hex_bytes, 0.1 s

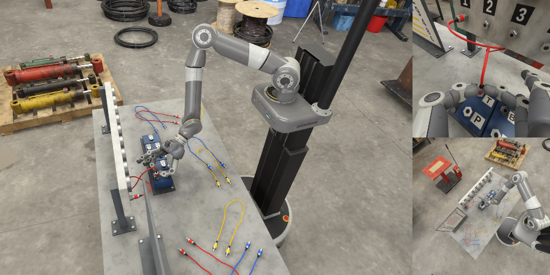R -150 1046 839, -54 58 -61, -77 -5 64, 7, tips 0 -17 158, 30 93 177, 0 14 162, -30 93 177. Base. Camera 1989, 5 69 72, 100 -8 0

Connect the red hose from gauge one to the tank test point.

7E9806819800800800FFF800800800800812801800800800800800800800800800
